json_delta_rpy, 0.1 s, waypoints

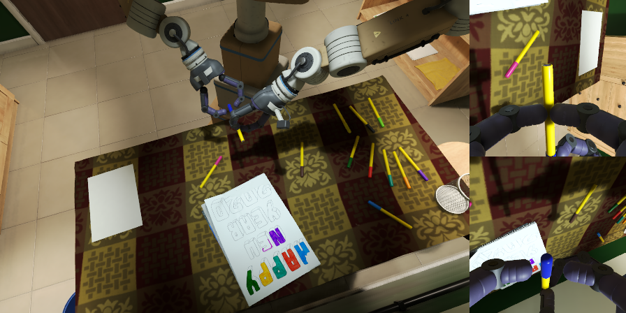R 398 144 170, 14 66 -74, -64 63 44, 25, tips 0 -21 130, 0 21 131. L 443 184 167, 52 -52 -68, 51 -45 73, 1, tips 0 10 130, 0 -8 131. Camera 753 387 734, -37 -27 -89, -48 88 -6

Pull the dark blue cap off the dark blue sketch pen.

{"right": {"position": {"x": 0.2, "y": -0.6, "z": 0.2}, "grip": 0.10, "thumb": {"thumb_x": 0.0, "thumb_y": 6.0, "thumb_z": 0.0}, "index": {"index_x": 0.0, "index_y": -7.1, "index_z": -0.5}}, "left": {"position": {"x": -0.1, "y": -0.1, "z": 0.1}, "rotation": {"roll": 0.2, "pitch": 0.4, "yaw": 0.1}, "grip": 0.00, "thumb": {"thumb_x": 0.0, "thumb_y": -14.0, "thumb_z": -10.0}, "index": {"index_x": 0.0, "index_y": 22.0, "index_z": -17.0}}}
